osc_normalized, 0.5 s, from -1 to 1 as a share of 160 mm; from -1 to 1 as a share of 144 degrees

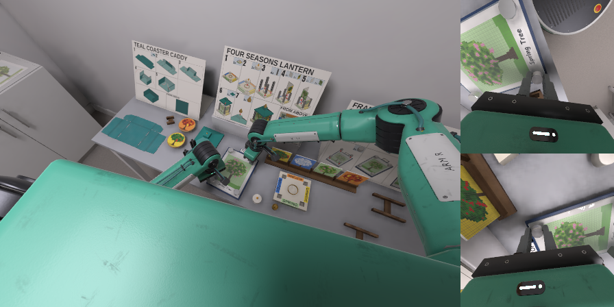R 520 17 44, 0 -1 -100, -93 38 0, 24. L 384 171 44, 0 0 -100, -72 69 0, 24. Base. Camera 119 18 772, 48 13 -87, 26 -97 0

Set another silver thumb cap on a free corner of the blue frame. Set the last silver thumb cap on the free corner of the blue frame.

[-0.001, -0.002, -0.013, 0.000, 0.000, -0.047, 0.99, 0.001, 0.001, -0.010, 0.000, 0.001, -0.045, 1.00, 0.000, 0.000, 0.000]
